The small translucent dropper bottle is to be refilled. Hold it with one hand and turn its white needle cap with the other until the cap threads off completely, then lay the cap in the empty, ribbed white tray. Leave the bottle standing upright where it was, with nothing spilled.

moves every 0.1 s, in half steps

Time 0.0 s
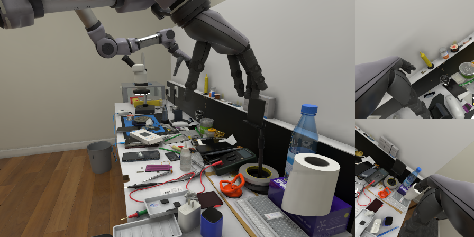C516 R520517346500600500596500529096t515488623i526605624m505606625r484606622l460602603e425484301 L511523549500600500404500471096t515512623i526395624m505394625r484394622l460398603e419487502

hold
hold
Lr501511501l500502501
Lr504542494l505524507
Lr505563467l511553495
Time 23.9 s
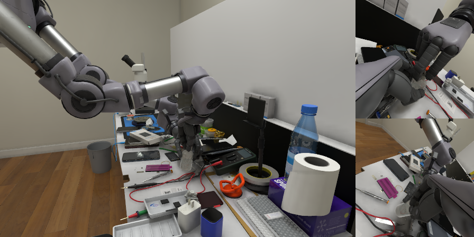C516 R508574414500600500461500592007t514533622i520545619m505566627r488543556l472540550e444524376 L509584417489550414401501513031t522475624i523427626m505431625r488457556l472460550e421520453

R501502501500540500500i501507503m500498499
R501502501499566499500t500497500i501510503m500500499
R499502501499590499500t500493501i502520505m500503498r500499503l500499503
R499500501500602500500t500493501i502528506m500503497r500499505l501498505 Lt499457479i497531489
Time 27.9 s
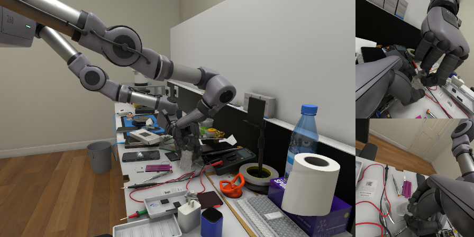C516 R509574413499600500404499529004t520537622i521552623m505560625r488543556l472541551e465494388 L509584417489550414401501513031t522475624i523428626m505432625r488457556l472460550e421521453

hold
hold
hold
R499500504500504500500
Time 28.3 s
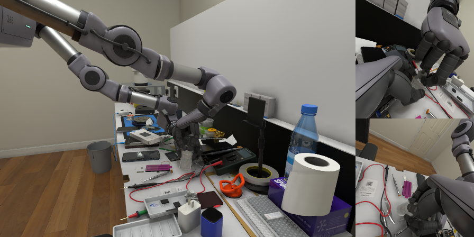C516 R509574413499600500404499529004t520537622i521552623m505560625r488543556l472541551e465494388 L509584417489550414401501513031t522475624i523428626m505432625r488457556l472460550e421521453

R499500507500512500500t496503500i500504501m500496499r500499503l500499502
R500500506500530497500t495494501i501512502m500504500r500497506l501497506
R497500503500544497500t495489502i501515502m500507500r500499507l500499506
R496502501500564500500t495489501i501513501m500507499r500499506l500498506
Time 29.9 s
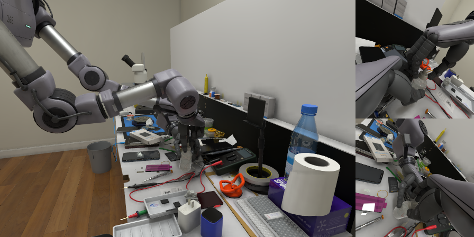C516 R509574414499600500531500595028t515525625i522568625m505568625r489540566l473537560e426533376 L509584416489550414401501514031t522476624i523428626m505432625r488457556l472460550e421521453

hold
Rt500502500i500499500m500499500
Rt500505500i500495500m500495500 Lt502453476
R496502499t500505500
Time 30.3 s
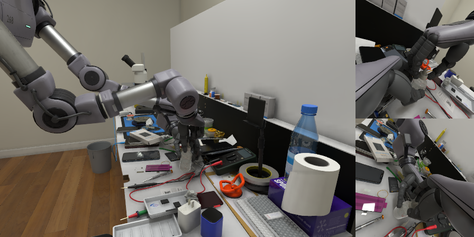C516 R509574414500600500531500595022t515528625i522566625m505565625r489540566l473537560e426533376 L509584416489550414401501514031t522475624i523428626m505432625r488457556l472460550e421521453

Rt500505500i500495500m500495500
Rt500499500i500495500m500495500
Ri500495500m500498500
Ri500495500m500501500
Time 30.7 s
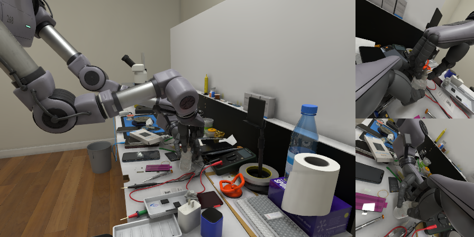C516 R509574414500600500531500595019t515527625i522560626m505562626r489540566l473537560e426533376 L509584416489550414401501514031t522475624i523428626m505432625r488457556l472460550e421521453

Ri499495500
Rt500507498i500498499m500497499
Rt501512497i500497498m500494498r500500497l500500498
R497502500500498500500
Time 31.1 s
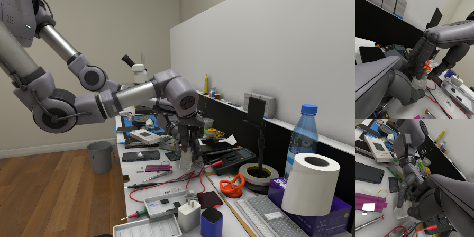C516 R509574414500600500531500595016t515529624i522559625m505561625r489540564l473537559e426533376 L509584416489550414401501514031t522475624i523428626m505432625r488457556l472460550e421521453

R496502499500484500500t501509498r500500497l500500497
R497500497500464500500t501510498i500495499r500500497
R499500499500430500500t501511497i500494498m500494498l500500498
R499502499500404500500r500500497l500500498
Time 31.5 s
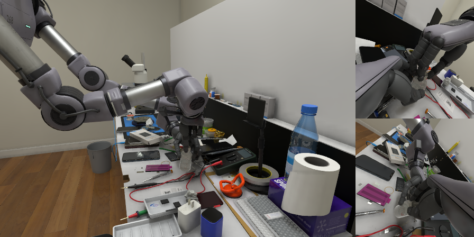C516 R508574414500600500495500600014t517530624i521559625m505561625r489540561l473537556e432531375 L509584416489550414401501513031t522475624i523428626m505431625r488457556l472460550e421521453

R499500499500388500500t499512497i500494498m500494498r500500497l500500498
R499500499501388501500t497513496i499493498m500494497l500500498
R497500500501388501500t496513496m500492497r500501497l500501498
R499500501500392500500t495512496m500491496l500501498
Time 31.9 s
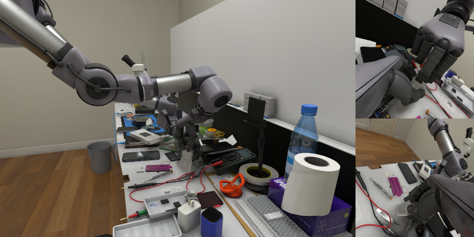C516 R509574414500600500426500568009t519535623i521555624m505561625r488541557l473538553e451517379 L509584416489550414401501513031t522475624i523428626m505432625r488457556l472460550e421521453

R499500501500410500500t495510497m500490496l500501498
R499498501500430500500t494509497i500498499r500501499
R499498501500456500500
R497500503499478499500t497510497i500498500m500492497r500502499l500501499
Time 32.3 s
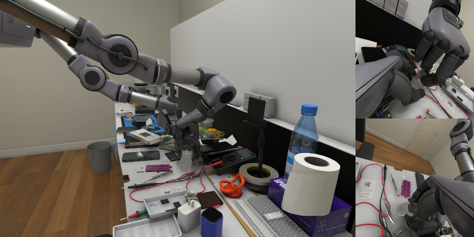C516 R509574413500600501405499530003t518538622i521552623m505560625r488542556l473539552e463499387 L509584417489550414401501513031t522475624i523428626m505432625r488457556l472460550e421521453

hold
hold
R497500503500500500500t498509497i500498499m500491497l500501500
hold
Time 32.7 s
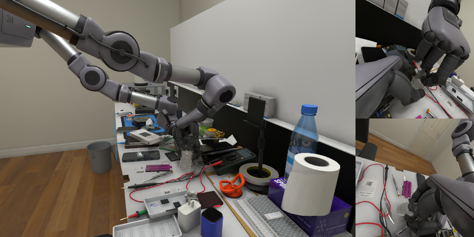C516 R509574413500600500404500529002t519539622i521552623m505560625r488543555l472540551e463497388 L509584417489550414401501513031t522475624i523428626m505431625r488457556l472460550e421521453

Lm500521492
hold
R499500504500502500500t498505498m500495498
R499500504500506500500t499500500i500500501m500499500
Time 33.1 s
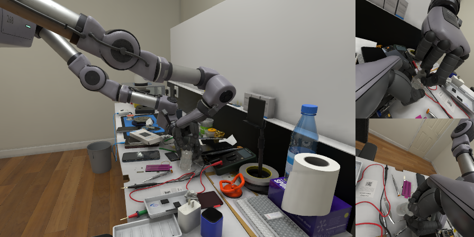C516 R509574413499600500404499530002t520539623i521552623m505561626r488543555l472540551e464496388 L509584417489550414401501513031t522475624i523428626m505431625r488457556l472460550e421521453

R500500506500522500500t500499500i500501500m500501500
R499502504500542500500
R497502503499562499500t499500500i500502500m500500499
R497502500500584497500t498499500i500502500m500500499
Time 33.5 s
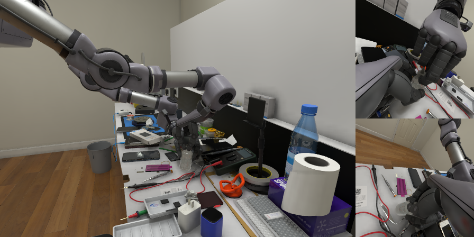C516 R509574414500600499419500559006t521537623i521553623m505563626r488543555l472540551e458507384 L509584417489550414401501513031t522475624i523428626m505431625r488457556l472460550e421521453

R496502501501600499500t498495500i501507500m500504499
R496500501503604500500t496489500i501516501m500506499r500498504l500498504
R499500501501604501500t495487501i502518502r500497506l501497505
R499502501500604500500t494488501i501513502m500502500r500499506l501498506
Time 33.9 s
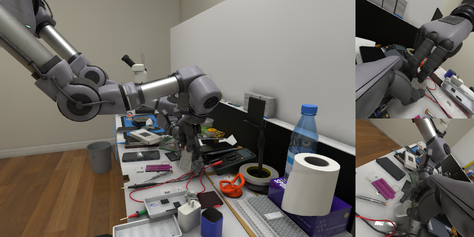C516 R509574414499600499479500598030t516525624i523569625m505569625r488541560l473538555e441525375 L509584416489550414401501514031t522475624i523428626m505431625r488457556l472460550e421521453

R496502501500596500500t497496501i500503501r500499506l500499504
R496500501501580499500t500502500i500498500m500499500r500499505l500500503
R497500500501558499500t501504500i500497500
R497502500501530499500i500498500l500500501
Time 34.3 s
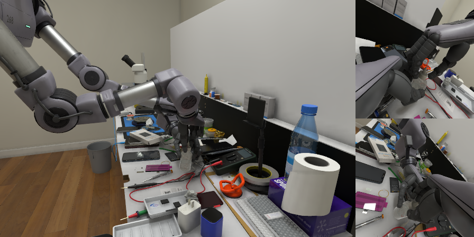C516 R509574414500600500530500596029t515525624i522569625m505569625r489540566l473537559e427532376 L509584416489550414401501514031t522475624i523428626m505431625r488457556l472460550e421521453

R497502497
hold
hold
hold
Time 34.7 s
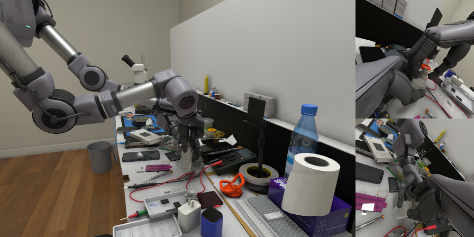C516 R509574414500600500531499595028t515525624i522568625m505569625r489540566l473537559e425533376 L509584416489550414401501514031t522475624i523428626m505431625r488457556l472460550e421521453

hold
R497502500499500501500
hold
R496502501
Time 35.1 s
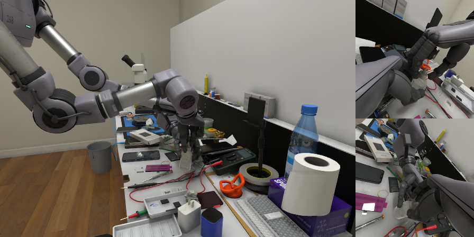C516 R509574414500600500531500595028t515525624i522568625m505569625r489540566l473537559e426533376 L509584416489550414401501514031t522475624i523428626m505431625r488457556l472460550e421521453

hold
R496502499
Rm500499500
Rt500504500i500496500m500496500
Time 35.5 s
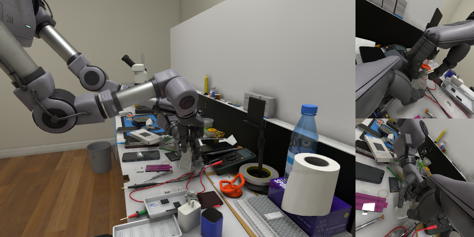C516 R509574414500600500531500595028t515525624i522568625m505568625r489540566l473537559e425533376 L509584416489550414401501514031t522475624i523428626m505431625r488457556l472460550e421521453

R499502499m500495500 Lt500454476
Rt500504500i500495500m500495500
Rt500504500i500495500m500495500
Rt500504500i500495500m500495500
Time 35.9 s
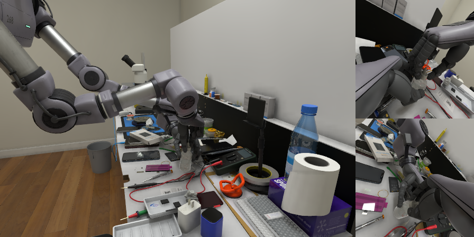C516 R509574414500600500531500595019t515529624i522563625m505563626r489540566l473537559e426533376 L509584416489550414401501514031t521475624i523428626m505431625r488457556l472460550e421521453

Rt500499500i500495500m500501500
Ri500495500m500501499
Rt500507498i500498499m500496498
Rt501513497i500497498m500493498r500500497l500500498
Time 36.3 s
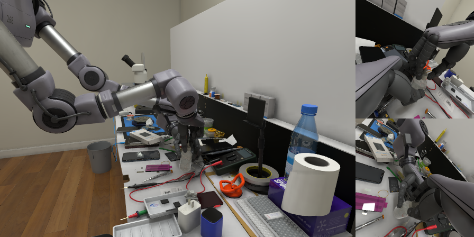C516 R509574414500600500531500595016t515529624i522560625m505562625r489540566l473537559e426533376 L509584416489550414401501514031t521475624i523428626m505431625r488457556l472460550e421521453

Rt501510498i500499499m500495499
R500500500500486500500t501510498i500497499m500495499r500500497l500500497
R500500500500468500500t501510498i500495499m500493498r500500497
R501500499500438500500t501512497i500494498m500493497l500500498
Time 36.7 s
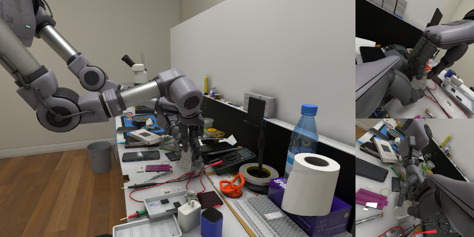C516 R509574414500600500520500598015t516531624i522560625m505562626r489540562l473537556e428532376 L509584416489550414401501514031t521475624i523428626m505431625r488457556l472460550e421521453

R499502499500410500500t500514496m500492497r500500497l500500498
R500500497500390500500t499515495i500493498m500492497r500501497l500500498
R500500500501388501500t497515495l500501498
R500500500501394501500t495514495m500492496r500501498l500501498
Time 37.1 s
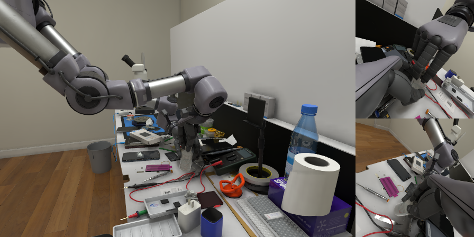C516 R509574414500600500444500583011t520534624i521558625m505562626r488541558l473538553e446522377 L509584416489550414401501513031t522475624i523427626m505431625r488457556l472460550e421521453

R500498500501400501500t494512496m500491496r500501498l500501498
R499498499500414500500
R499498501500440500500t493510497m500490496r500501499l500501499
R500498503500462500500t493508497i500499499m500489495r500501499
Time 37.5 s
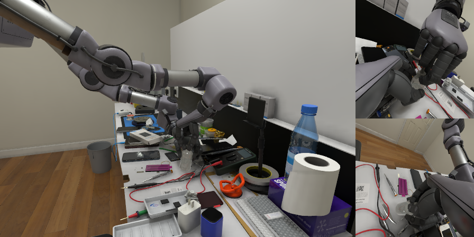C516 R509574414500600500410499544004t519538623i521554623m505562625r488542556l473539552e459505384 L509584417489550414401501513031t522475623i523427626m505431625r488457556l472460550e421521453

R500498503499470499500t493506498i500499499l500501499
R500498503499472499500e541416524
R499498501500482500500t498509497i500499500m500491497e535422518
Lt500456478m500524489
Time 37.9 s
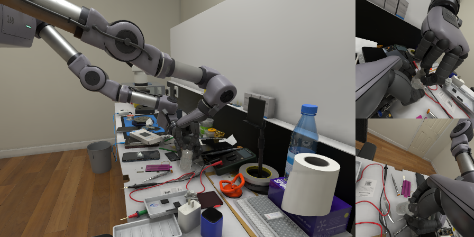C516 R509574414499600500405499530003t519539623i521553623m505561625r488543556l472540551e466491388 L509584417489550414401501513031t522475623i523427626m505431625r488457556l472460550e421521453

R497500500499498499500
Rt497509497i500498500m500490496l500501500
hold
Rt497507498m500491497
